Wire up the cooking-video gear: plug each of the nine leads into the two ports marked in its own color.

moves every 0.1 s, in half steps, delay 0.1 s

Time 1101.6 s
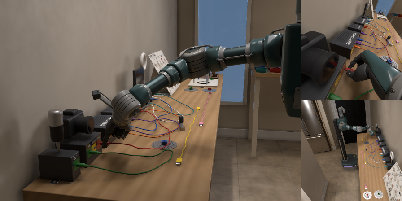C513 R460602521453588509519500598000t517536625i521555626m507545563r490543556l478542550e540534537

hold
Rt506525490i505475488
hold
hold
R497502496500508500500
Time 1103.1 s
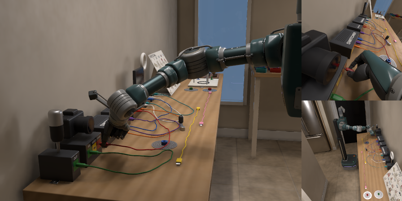C513 R459602520455589510522500598000t516535624i516555625m507545563r490543556l478542550e538535535

hold
R494500501500500502500
hold
hold
R490498500500504502500t509535482i508467480l500500501
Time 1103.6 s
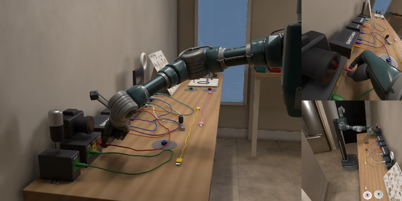C513 R459603520454588511523500597000t515535624i516555625m507545563r490543556l478542550e538535535

R488498500500510502500t509538480i508464478
R486498501500510502500t510539479i509463477
R486500501502508500500t509538479
Rl501500500
R492500502500502502500
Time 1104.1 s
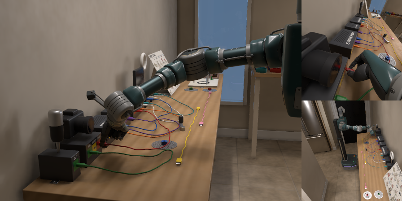C513 R457602520455588514528500596000t515537624i516556625m507545563r490543556l478542551e537536532

Rt510537480
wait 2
Rt505520492i504479491
R494500499t500501500i500499500
R496500499t500499500i500501500
R499500496t501498500i500501500
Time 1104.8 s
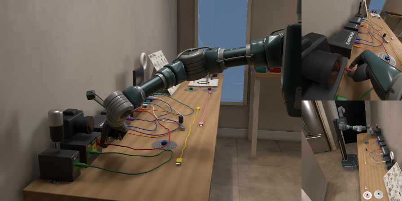C513 R457602520454588514529500596000t514536624i516557626m507545563r490543556l478542551e537536532

R503498495i500501499
R507496495t501498499i500502499
R509490496t500493500i499508499m500499504r500498503l500498502
R513486495i499509499r500497504l500499503
R521478494500496500500i499507500m500499508r500498507l501498506
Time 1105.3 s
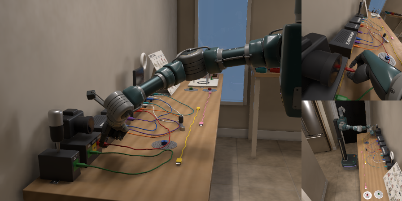C513 R458602520454588514529500596008t515531624i515563625m507544564r490542557l478541552e537535532

R533474493500488500500i500502500m500500505l500500504
R551472492500474500500r500500504l500500502
R570474492502462500500i500498500m500500502r500500502l500500502
R588482491502448502500m499500502r500500502
R598490489500438502500r500500502
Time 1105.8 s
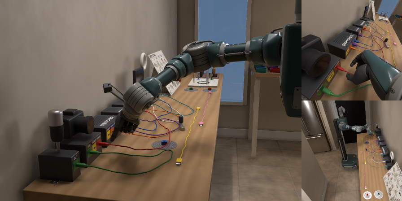C513 R469595518452587505509499600013t515527624i515567625m507544571r490540564l478540557e543530544

R604498489500432500500m500500502l500500501
R602498490500430500500m500500502
R602500490500430500500m500500502
R602500490498432500500l501499501
R602502490498432500500
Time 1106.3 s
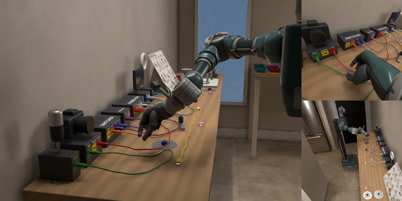C513 R495595516456587477452499588013t515527624i515566625m506543573r490540566l478540559e567524567

R598504491498432500500
R586508491498436500500e649524540
R572514492498442500500e634528526
R560522496500446500500e609522513
R550528494500448500500e581510506
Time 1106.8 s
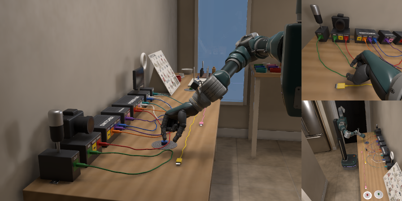C513 R517597513474586456413500550013t515527624i515566625m506543574r490540566l479539559e600526579

R538530495498456500500e556506503
R524522497498468500500e531502500
R514514497500480500500e516500501
hold
hold
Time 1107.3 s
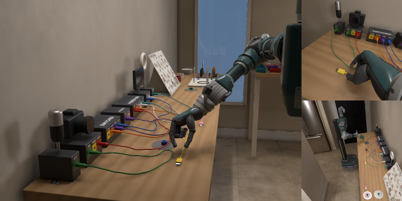C513 R525602512488586450403500522013t515527624i515566625m506543574r490540566l479539559e612527579

hold
R500506488
R497516476500500500500e489524498
R495528464500498500500e483538497
R493534465e480548492
R495532475
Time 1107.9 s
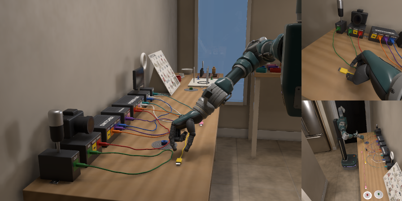C513 R524605509489586450402500522013t515527624i515566625m506543574r490540566l479539559e610531579

R499528486
R501522494
R502516498e505516497
hold
hold
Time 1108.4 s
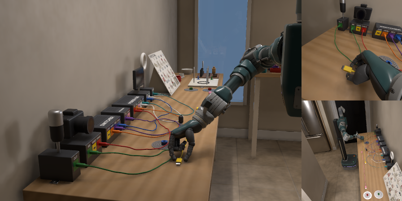C513 R523611506489586450402500522013t516527624i515566625m506543574r490540566l479539559e607538578

Rt499501500i500499500
Rt500507498i501492498m500500499r500500499l500500499
Rt500514496i502486496m500500497r500500497l500500497
Rt500516496i502485496l501500497
Rt499510498i501492498m500500497r500500497
Ri501492498m500500497r500500497l501501498
